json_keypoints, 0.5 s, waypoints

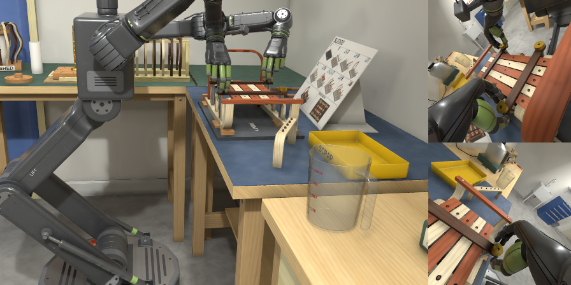R 373 -113 972, 0 0 -100, 2 -100 0, 33, tips 15 23 124, 24 71 126, 6 71 125, -10 41 66, -22 39 60. L 575 50 972, 0 0 -100, 48 88 0, 33, tips 15 -23 124, 24 -71 125, 6 -71 125, -10 -40 66, -22 -39 59. Base. Camera 108 -1483 1264, 17 93 -33, 99 -17 4
{"right": {"points": [373.2, -112.8, 1091.7, 372.3, -86.5, 971.6, 373.4, -139.7, 971.7], "thumb": [14.7, 22.8, 124.4], "index": [23.8, 71.1, 125.5], "middle": [6.3, 70.8, 125.1], "ring": [-9.8, 40.5, 65.9], "little": [-21.7, 39.3, 59.6]}, "left": {"points": [575.1, 50.5, 1092.5, 587.7, 73.5, 972.4, 562.4, 26.6, 972.6], "thumb": [15.2, -22.5, 124.1], "index": [23.6, -71.1, 125.1], "middle": [6.4, -70.5, 125.4], "ring": [-9.8, -40.3, 66.0], "little": [-21.7, -39.2, 59.4]}, "base": [0.0, 0.0, 0.000]}

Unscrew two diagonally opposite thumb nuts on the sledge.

{"right": {"points": [373.4, -113.2, 1091.7, 372.7, -99.4, 971.7, 373.3, -127.4, 971.7], "thumb": [14.8, 35.7, 124.4], "index": [23.8, 57.1, 125.6], "middle": [6.3, 58.8, 125.1], "ring": [-9.9, 40.5, 65.4], "little": [-21.5, 39.3, 59.7]}, "left": {"points": [574.2, 51.3, 1092.4, 580.3, 62.3, 972.3, 568.0, 39.4, 972.4], "thumb": [15.2, -33.5, 124.1], "index": [23.6, -60.1, 125.1], "middle": [6.4, -57.5, 125.5], "ring": [-9.9, -40.3, 66.1], "little": [-21.5, -39.2, 59.5]}, "base": [-0.1, -0.1, 0.000]}
